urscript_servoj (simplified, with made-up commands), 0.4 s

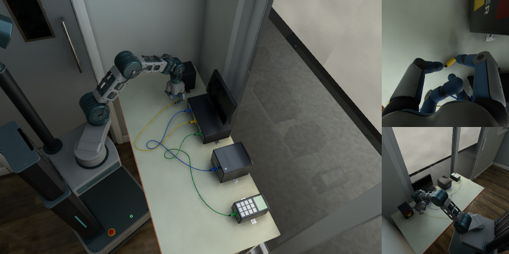R joints -41 49 41 83 2 58 65, 625 41 841, -4 -1 -100, 28 -96 0, 24, tips 0 -21 157, 46 0 157, 0 22 157, 24 0 98. Torso joints 550. Base. Camera -66 -757 2124, 41 38 -83, 74 -67 5
servoj([-0.7205, 0.8605, 0.7197, 1.4570, 0.0286, 1.0050, 1.1272])
rq_move(217)
set_thumb([0.000, -0.021, 0.157])
set_index([0.046, 0.000, 0.157])
set_middle([0.000, 0.022, 0.157])
set_ring([0.024, 0.000, 0.098])
set_torso([0.550])
set_base([0.000, 0.000, 0.0000])

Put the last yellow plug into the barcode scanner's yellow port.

servoj([-0.7231, 0.8619, 0.7534, 1.4673, 0.0304, 0.9562, 1.1097])
set_ring([0.023, 0.000, 0.098])
set_base([0.000, 0.000, -0.0001])
